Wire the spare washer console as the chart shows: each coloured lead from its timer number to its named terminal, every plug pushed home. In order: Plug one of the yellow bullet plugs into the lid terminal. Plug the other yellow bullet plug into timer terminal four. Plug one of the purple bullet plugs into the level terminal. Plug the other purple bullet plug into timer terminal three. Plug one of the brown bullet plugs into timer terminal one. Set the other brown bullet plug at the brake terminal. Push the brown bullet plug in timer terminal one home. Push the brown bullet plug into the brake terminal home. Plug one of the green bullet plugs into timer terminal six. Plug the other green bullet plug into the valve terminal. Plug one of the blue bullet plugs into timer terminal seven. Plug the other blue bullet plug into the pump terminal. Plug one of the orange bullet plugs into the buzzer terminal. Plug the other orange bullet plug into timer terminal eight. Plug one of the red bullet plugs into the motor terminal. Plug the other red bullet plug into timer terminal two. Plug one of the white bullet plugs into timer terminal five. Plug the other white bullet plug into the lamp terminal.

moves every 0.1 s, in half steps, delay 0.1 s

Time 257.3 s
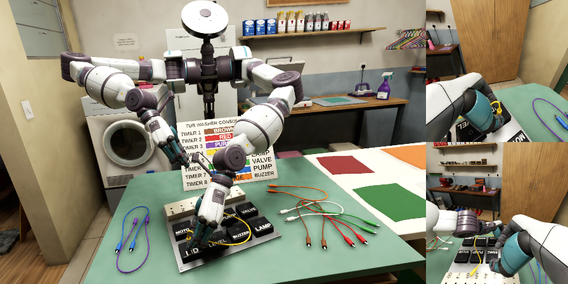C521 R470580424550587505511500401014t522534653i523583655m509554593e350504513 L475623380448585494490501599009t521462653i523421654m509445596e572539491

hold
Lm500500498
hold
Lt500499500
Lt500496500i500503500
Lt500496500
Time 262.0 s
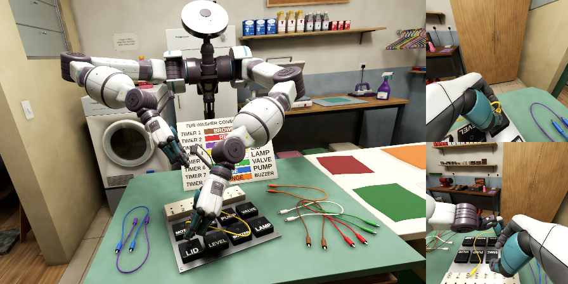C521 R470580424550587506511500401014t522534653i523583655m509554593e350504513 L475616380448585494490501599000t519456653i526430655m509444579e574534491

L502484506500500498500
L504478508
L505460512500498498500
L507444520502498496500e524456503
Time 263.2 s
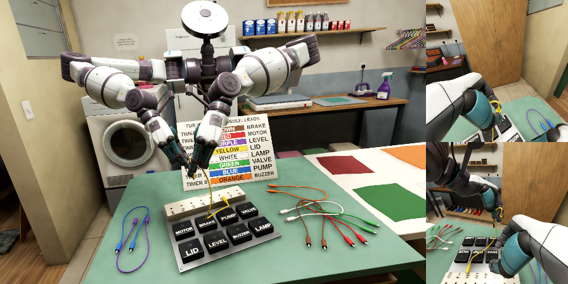C521 R470580424550587506511500401017t521532653i523585655m509554593e350504513 L481572395458591494489501599000t519456653i527430655m509444579e588502497

L512384537505502488500e511426525
R498498500 L510380535503500488500e505422526
R488502505 L504386540503500488500e501426526
R471500512 L498384546503500488500e493428524
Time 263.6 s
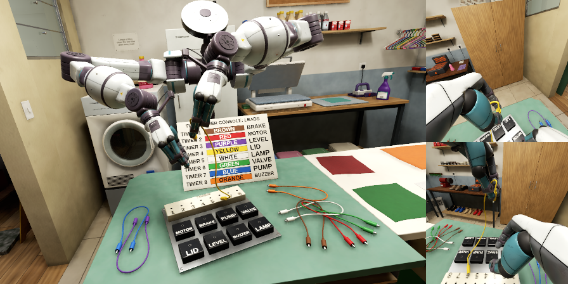C521 R470580424550587506511500401017t521532653i523585655m509554593e350504514 L484547402466594495489501599000t519456653i527430655m509444579e591486502

R445504523 L485392555505500486500e489430523
R420502534 L470398567505502486500
R404502541 L452412576503502486500e465426522
R395510544 L439434583503500484500e453428519
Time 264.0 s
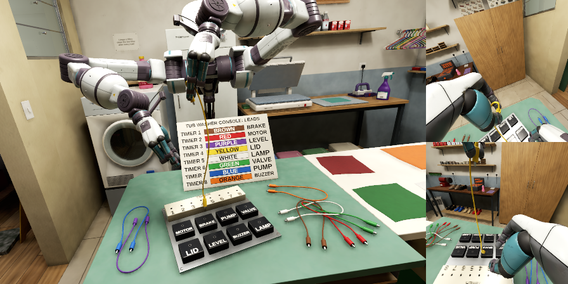C521 R459580428550587505511500401017t522532653i523585655m509554593e342505523 L482523414474596496489501599000t519456653i527430655m509444579e589471508

R393508544 L427454588503500486500e443438513
R394506542 L417474588503500486500e435446509
R395516544 L413496587505500488500e430458502
R398516543 L409502585503500488500e422460502
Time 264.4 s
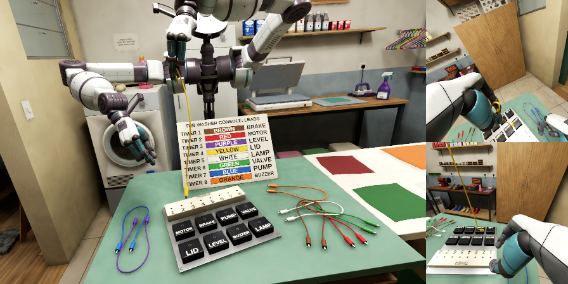C521 R436582438550587505511499401017t522532653i523585655m509554593e329512544 L468514432484599497489501599000t519456653i527430655m509444579e578458511

R398520543 L409516583503500488500e418468500
R398524543 L411526581503500490500e416474499
R400534543 L420546576503500490500e420488494
R404542539 L430566566502500492500e424498490
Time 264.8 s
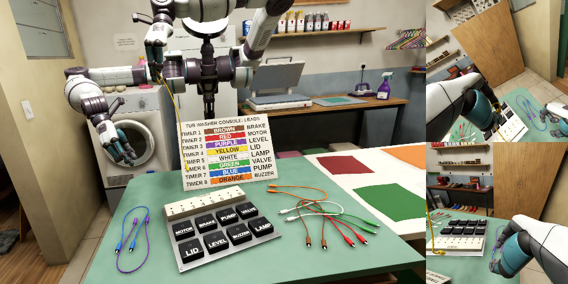C521 R414587448550587505511500401017t522532653i523585655m509554593e321521565 L449516450491600498488501599000t519456653i527430655m509444579e561450511

R414560533 L454588544502500494500e443510485
R430578528 L475598523
R457590516 L492584506
R484590505 L500562500
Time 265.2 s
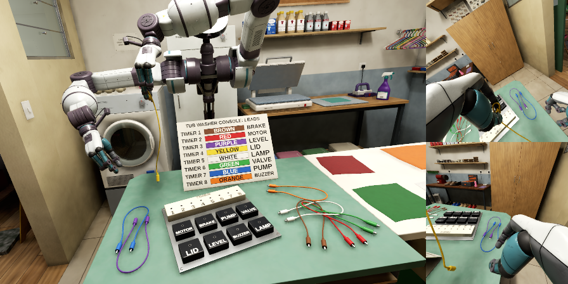C521 R395599455550587505511499401017t522532653i523585655m509554593e318526580 L438534461496600499488500599000t519456653i527430655m509444579e549452508

R496568500 L504534498
R500542502 L502518500
R498518504 L500506502
R500504502
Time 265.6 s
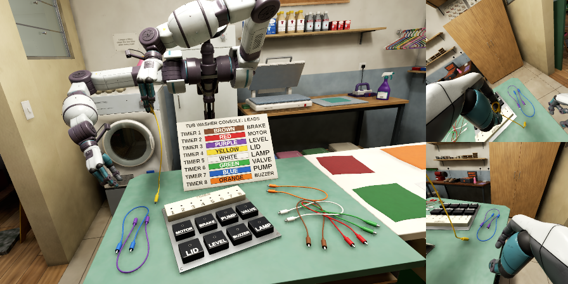C521 R393614456550587506511500401017t522532653i523585655m509554593e319526576 L439543461496600500488500599000t519456653i527430655m509444579e548457505

hold
hold
hold
hold
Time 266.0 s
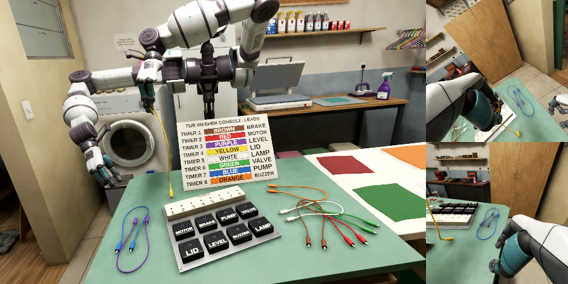C521 R392615456550587505511500401017t522532653i523585655m509554593e319526576 L438543461496600499488500599000t519456653i527430655m509444579e548457505

hold
R502498500 L500500500
hold
hold
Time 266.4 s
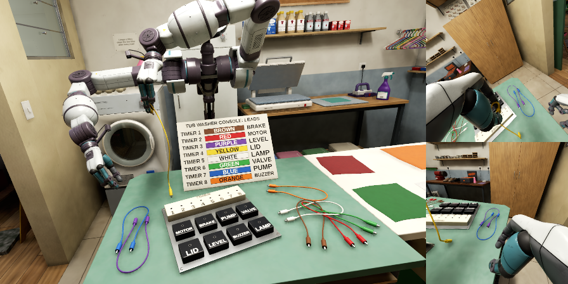C521 R393615456549587505511500401017t522532653i523585655m509554593e319526576 L438543461496600500488500599000t519456653i527430655m509444579e548457505

hold
hold
hold
hold
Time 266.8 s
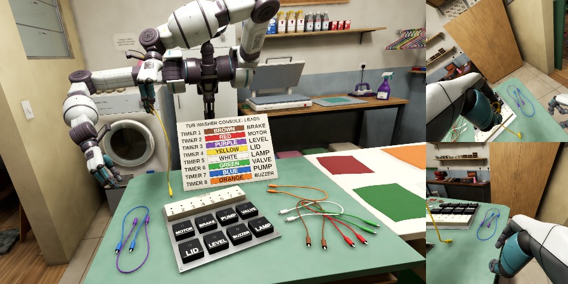C521 R393615456549587505511500401017t522532653i523585655m509554593e319526576 L438543461496600500488500599000t519456653i527430655m509444579e548457505

hold
hold
L500490500e498488508
L500482500e500488508
